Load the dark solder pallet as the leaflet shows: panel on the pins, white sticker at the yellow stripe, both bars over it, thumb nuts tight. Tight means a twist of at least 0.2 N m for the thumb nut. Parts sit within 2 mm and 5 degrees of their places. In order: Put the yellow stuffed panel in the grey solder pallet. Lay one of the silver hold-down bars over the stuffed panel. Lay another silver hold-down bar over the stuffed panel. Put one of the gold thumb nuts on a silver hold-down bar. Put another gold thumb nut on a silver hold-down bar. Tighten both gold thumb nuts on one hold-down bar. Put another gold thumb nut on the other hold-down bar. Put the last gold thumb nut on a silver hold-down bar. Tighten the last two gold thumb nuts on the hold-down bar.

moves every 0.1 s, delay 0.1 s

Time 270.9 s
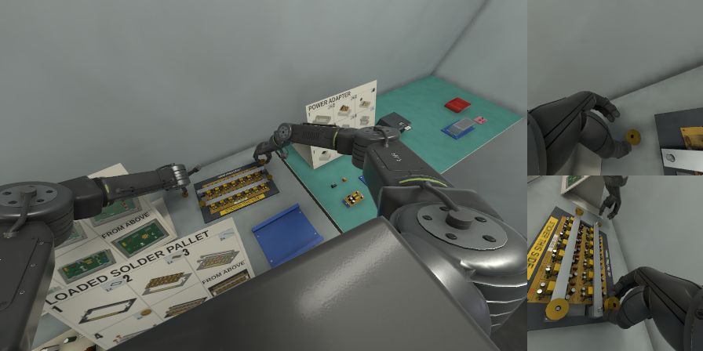C556 R498655374500600500401500516018t512524604i520553605m506556605r491536547l482535542e567579323 L412658342500600500584500446042t513488605i520433605m505433606r492466555l482467550e405568274

R499498498
R498498497 L499499498
hold
hold
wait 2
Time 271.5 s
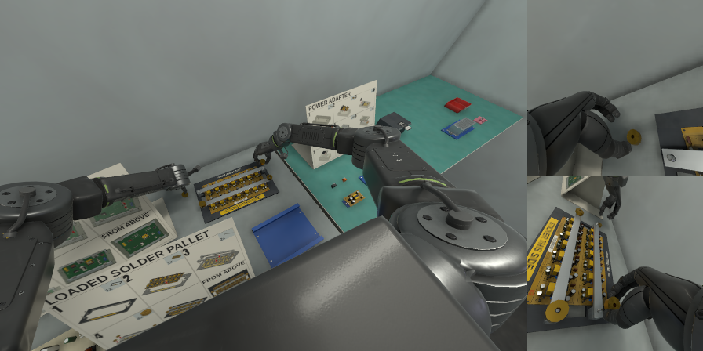C556 R498655373500600500401500516018t512524604i520553605m506556605r491536547l482535542e567579323 L412658341500600500584500446042t513488605i520433605m505433606r492466555l482467550e405568274

R500499499 L500511498t500499500i500501500m500501500
L501521498
L501527498
L501527498e512527498
L500523498e510525496
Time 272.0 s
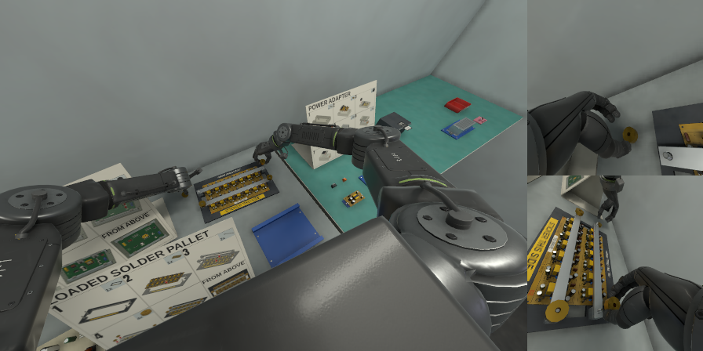C556 R498655374500600500401500516018t512524604i520553605m506556605r491536547l482535542e567579323 L412662341500600500584500446040t513487605i520434605m505434606r492466555l482467550e406571274

Rt504520493i499493498 L500520498
L500513498
hold
hold
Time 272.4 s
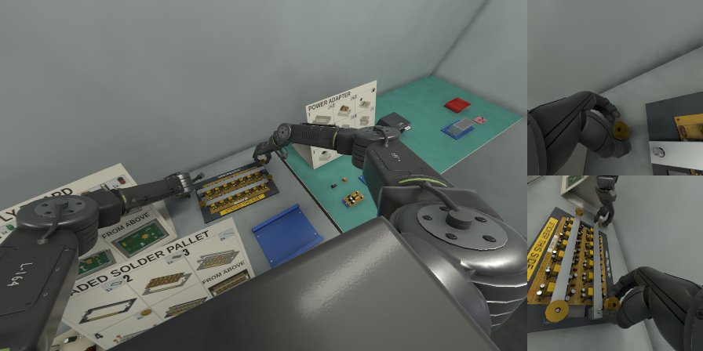C556 R498655374500600500401500516018t513524604i520553605m506556605r491536547l482535542e567579323 L412669341500600500584500446040t513487605i520434605m505434606r492466555l482467550e409578273

Lt500497500i500503500m500503500
Lt500495500i500505500m500506500
Li500505500
Rt501519493i499492497m499489495 Lt500496500i500505500m500506500
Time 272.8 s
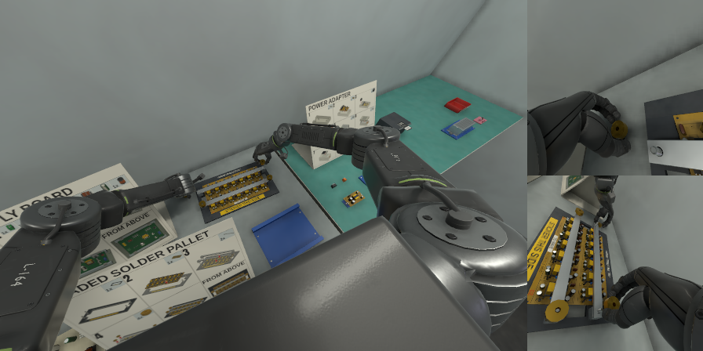C556 R498655374500600500401500516018t514524604i520553605m506556605r491536547l482535542e567579323 L412670341500600500584500446035t513485605i520437605m505437606r492466555l482467550e409579273

Lt500496500i500505500m500506500
Lt500496500i500505500m500506500
Lt500496500i500505500m500506500
Lt499500500i500505500m500501499
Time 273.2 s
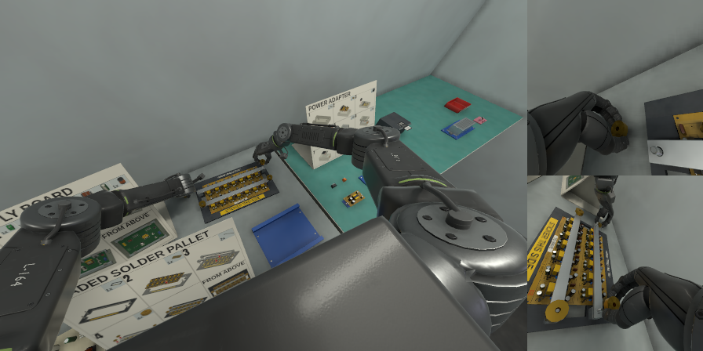C556 R498655374500600500401500516017t514524604i520553605m505556605r491536547l482535542e567579323 L412670341500600500584500446024t513480605i520443605m505444606r492466555l482467550e409579273

Li500506500
Lt500492498i500503499m500505498
Lt502480495i499506498m500510497r500500498l500499498
Lt503476492i498508496m499511496l501500498
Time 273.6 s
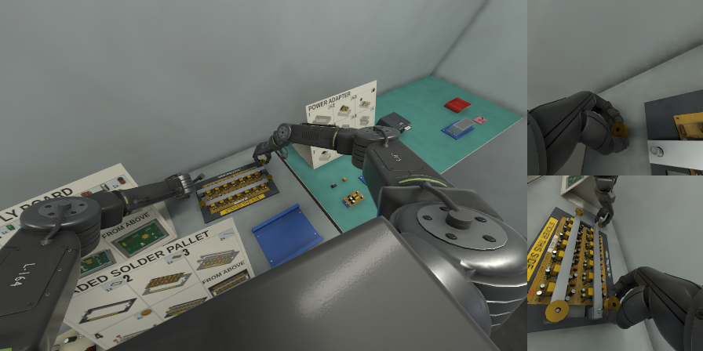C556 R498655374500600500401500516017t514524604i520553605m505555605r491536547l482535542e567579323 L412670341500600500584500446022t512481605i520447606m505446605r492466555l482467550e409579273

Li498509497m499511496r500500498l501500498
Lt503478493i498511496m499512495r500500498l500500498
Lt502479493i499512496r500500498l500500498
Rt500519494 Lt502478493i499513496r500500498l500500498
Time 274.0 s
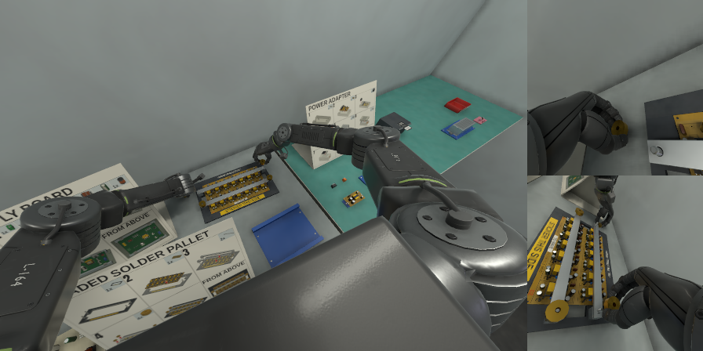C556 R498655374500600500401500516017t514524604i520553605m505555605r491536547l482535542e567579323 L412670341500600500584500446018t513477604i519446605m505447605r492466553l483467548e409579273

Lt501477492r500500498l500500498
Lm500512495r500500498
Lt501476492r500500498l500499498
L500497499t502475491r500499498
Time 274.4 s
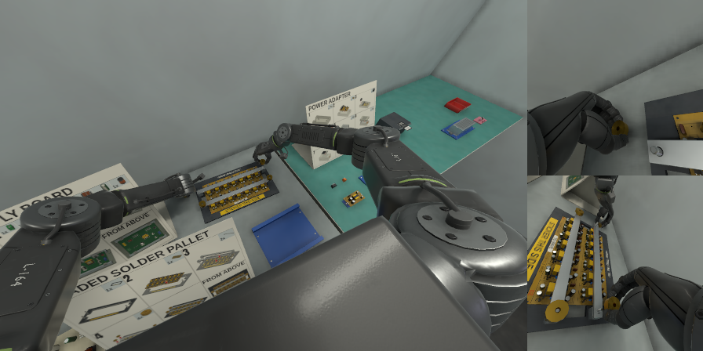C556 R498655374500600500401500516018t512524604i520553604m505555605r491536547l482535542e567579323 L412670341500600500584500446018t513478604i520446605m504448605r492466550l482467545e409579273

L500485499i498513495m500513494
L501469499500498500500t502474490r500499499l500499499
L504454499501493502500t502473490i497514495r500499499
L511446499501487503500t502472489m500514494e494470507
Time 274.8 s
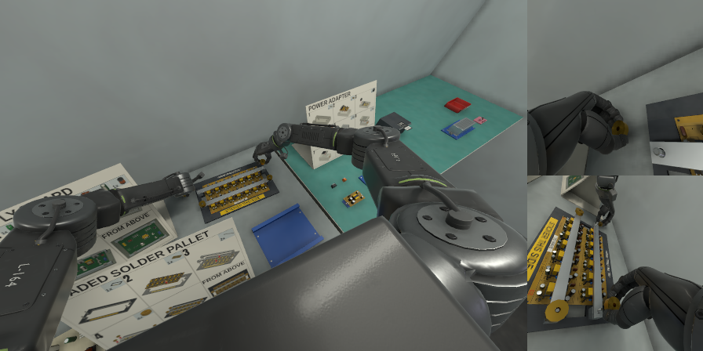C556 R498655374500600500401500516018t512524604i520553604m505555605r491536547l482535542e567579323 L412667341500600500584500446018t513478604i521447605m504448605r492465548l482466543e408576273

L524450499501482503500t503471488i497515495m500515493e508473515
L537461499500479501500r500499499e523478522
L544485500499479499500t502471488e535495523
L542505500499480497500e540510520
